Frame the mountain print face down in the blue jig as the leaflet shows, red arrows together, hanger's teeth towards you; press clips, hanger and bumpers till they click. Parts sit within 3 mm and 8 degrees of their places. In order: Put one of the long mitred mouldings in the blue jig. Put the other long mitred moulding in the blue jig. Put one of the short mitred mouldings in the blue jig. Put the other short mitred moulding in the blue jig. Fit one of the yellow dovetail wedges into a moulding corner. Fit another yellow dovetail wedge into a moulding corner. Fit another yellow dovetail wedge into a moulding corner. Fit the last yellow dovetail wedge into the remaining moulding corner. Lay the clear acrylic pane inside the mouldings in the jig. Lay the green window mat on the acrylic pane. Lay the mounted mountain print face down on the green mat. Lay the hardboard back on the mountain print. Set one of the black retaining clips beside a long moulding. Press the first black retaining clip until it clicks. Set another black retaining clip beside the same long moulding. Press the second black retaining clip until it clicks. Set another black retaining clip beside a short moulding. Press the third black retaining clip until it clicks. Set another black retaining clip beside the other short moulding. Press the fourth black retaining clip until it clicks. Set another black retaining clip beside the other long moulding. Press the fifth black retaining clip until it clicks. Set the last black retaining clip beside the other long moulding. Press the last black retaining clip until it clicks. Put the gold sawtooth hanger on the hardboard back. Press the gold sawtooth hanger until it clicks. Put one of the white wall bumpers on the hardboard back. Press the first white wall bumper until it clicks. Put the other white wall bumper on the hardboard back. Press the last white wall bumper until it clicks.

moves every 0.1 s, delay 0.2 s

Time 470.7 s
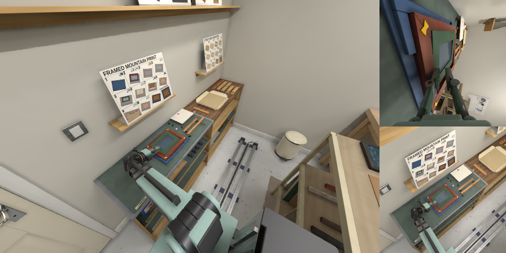C542 R439695406551537578521407531013e428665347 E444542

hold
R500500500
hold
R500499501
R500494502
R499489507
R495489520
R491492535
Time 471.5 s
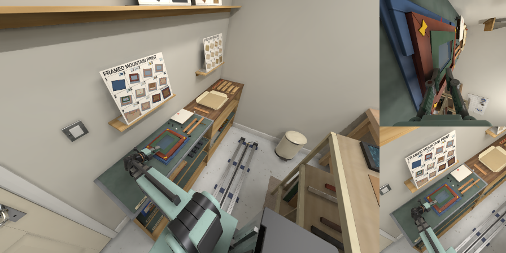C542 R439695407551537578521407531013e428664347 E444542

R488497547
R487499553
R487500554
R487500552
R488501547
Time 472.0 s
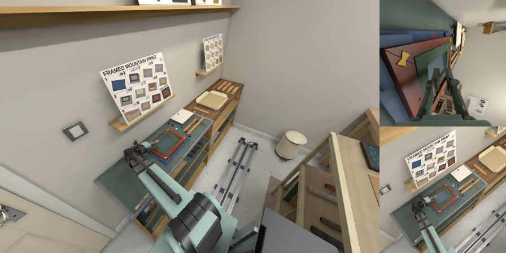C542 R435692423551537577521407531013e422663364 E444542

R490502539
R493507526
R497511513
R502510503
R505506497
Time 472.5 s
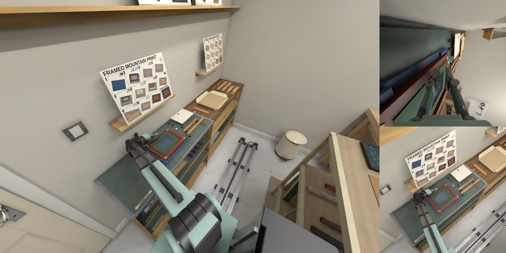C542 R431693440551537577521407531013e417665378 E444542

R506501495
R507500495
R507500495
R507500496
R506500496
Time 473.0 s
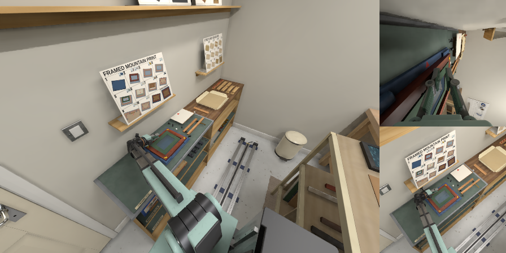C542 R433695439551537578521407531013e420667377 E444542

R506500496
hold
hold
hold
hold
